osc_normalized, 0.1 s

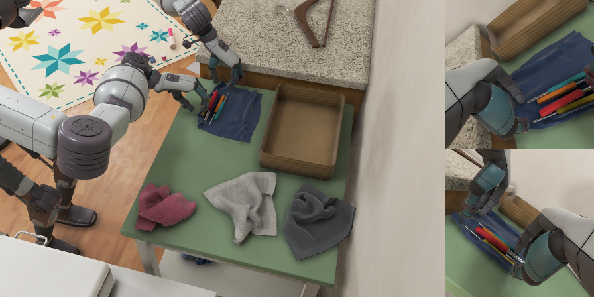R 662 167 51, 37 5 -93, 92 13 38, 22, tips 21 37 153, 30 79 154, 6 79 154. L 720 314 50, -9 1 -100, -100 4 9, 30, tips 21 -33 153, 30 -83 154, 6 -83 155. Camera 1004 -855 1079, -16 63 -76, 97 23 -1

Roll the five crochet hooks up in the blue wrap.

[-0.001, 0.003, -0.006, -0.004, 0.013, 0.007, 0.63, 0.000, 0.000, 0.000, 0.000, 0.000, 0.000, 0.000, 0.000, 0.000, -0.008, 0.008, -0.010, 0.026, -0.025, 0.000, 0.50, 0.000, 0.000, 0.000, 0.000, 0.000, 0.000, 0.000, 0.000, 0.000]
